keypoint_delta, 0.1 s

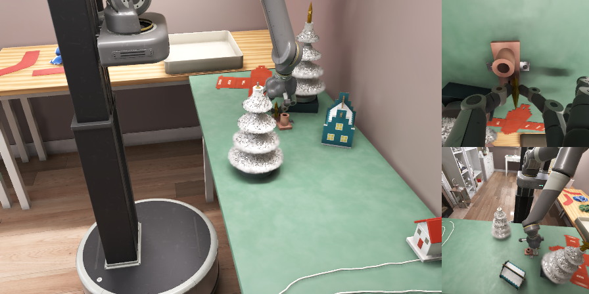R 203 746 1384, -3 94 34, -100 0 -8, 8, tips 0 -17 175, 30 120 161, 0 14 177, -30 119 162. Camera 793, -1 55 83, 100 2 0

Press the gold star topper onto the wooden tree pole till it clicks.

R500493500492500500508500501t500515493i500492506m500475489r500494505
